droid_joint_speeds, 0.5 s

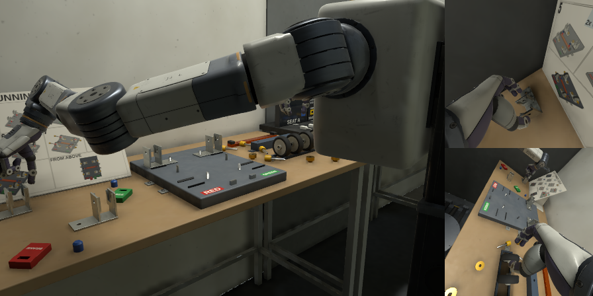R joints 54 88 -48 125 109 -63 -29, 404 -293 992, 1 0 -100, 47 88 0, 42, tips 15 18 124, 24 75 125, 6 75 125, -10 40 66, -22 39 60. L joints 70 36 -58 51 28 -97 92, 683 478 895, 0 0 -100, -6 -100 0, 56, tips 15 -11 124, 23 -82 125, 6 -82 126, -10 -40 66, -21 -39 60. Torso joints 658. Base. Camera -186 694 1164, 66 -71 -25, -73 -68 -2

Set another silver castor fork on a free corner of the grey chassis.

[0.00, 0.00, 0.00, 0.00, 0.00, 0.00, 0.00, 0.56, 0.000, 0.000, 0.000, 0.000, 0.000, 0.000, 0.000, 0.000, 0.000, 0.000, 0.000, 0.000, 0.000, 0.000, 0.000, -0.04, -0.02, 0.00, -0.03, -0.01, 0.04, 0.02, 0.41, 0.000, 0.000, 0.000, 0.000, 0.000, 0.000, 0.000, 0.000, 0.000, 0.000, 0.000, 0.000, 0.000, 0.000, 0.000, 0.000, 0.000, 0.000, 0.000]
